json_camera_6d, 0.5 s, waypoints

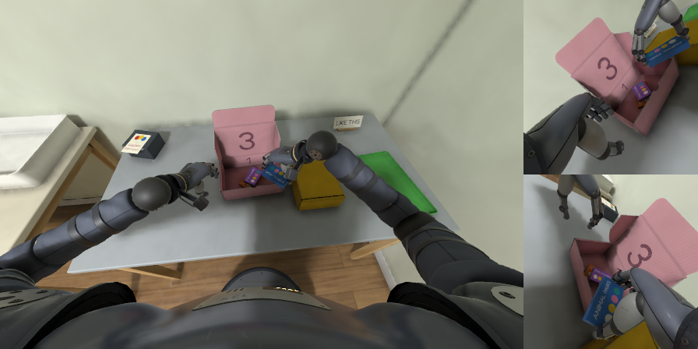R 55 -1 617, 0 57 82, -79 -50 35, 88, tips 15 -5 124, 22 97 125, 4 98 125, -12 98 122, -28 93 108. L -175 33 592, 7 40 91, -33 87 -36, 52, tips 15 -13 125, 21 -81 125, 4 -81 125, -12 -81 122, -28 -83 109. Base. Head 0 55. Camera 1391, 0 -57 -82
{"right": {"position": [0.055, -0.001, 0.617], "rotation": [-0.615, 0.646, -0.451, -0.788, -0.503, 0.355], "gripper": 0.088, "thumb": [0.015, -0.005, 0.124], "index": [0.022, 0.097, 0.125], "middle": [0.004, 0.098, 0.125], "ring": [-0.012, 0.098, 0.122], "little": [-0.028, 0.093, 0.108]}, "left": {"position": [-0.175, 0.033, 0.592], "rotation": [0.940, 0.279, -0.194, -0.333, 0.873, -0.356], "gripper": 0.052, "thumb": [0.015, -0.013, 0.125], "index": [0.021, -0.081, 0.125], "middle": [0.004, -0.081, 0.125], "ring": [-0.012, -0.081, 0.122], "little": [-0.028, -0.083, 0.109]}, "base": [0.000, 0.000, 0.000], "head": [0.000, 0.960]}

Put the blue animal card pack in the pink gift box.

{"right": {"position": [-0.032, -0.021, 0.672], "rotation": [-0.617, 0.645, -0.451, -0.787, -0.506, 0.353], "gripper": 0.073, "thumb": [0.015, 0.011, 0.126], "index": [0.022, 0.089, 0.127], "middle": [0.005, 0.094, 0.125], "ring": [-0.012, 0.095, 0.122], "little": [-0.028, 0.093, 0.108]}, "left": {"position": [-0.175, 0.033, 0.592], "rotation": [0.940, 0.280, -0.195, -0.334, 0.871, -0.359], "gripper": 0.052, "thumb": [0.015, -0.014, 0.125], "index": [0.022, -0.081, 0.125], "middle": [0.004, -0.081, 0.126], "ring": [-0.013, -0.081, 0.122], "little": [-0.027, -0.083, 0.110]}, "base": [0.000, 0.000, 0.000], "head": [-0.001, 0.960]}
